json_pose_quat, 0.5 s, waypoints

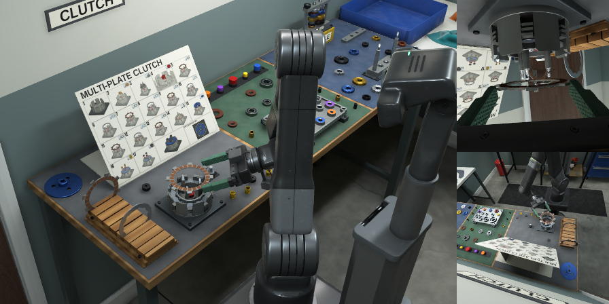R 406 -81 977, 65 67 -35, -72 70 0, 97. Base. Camera -395 713 1945, 53 -58 -62, -73 -69 2
{"arm": {"position": [0.406, -0.081, 0.977], "rotation": [0.526, -0.321, 0.756, 0.222], "gripper": 0.097}, "base": [0.000, 0.000, 0.000]}

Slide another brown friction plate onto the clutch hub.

{"arm": {"position": [0.406, -0.081, 0.943], "rotation": [0.536, -0.318, 0.749, 0.224], "gripper": 0.080}}
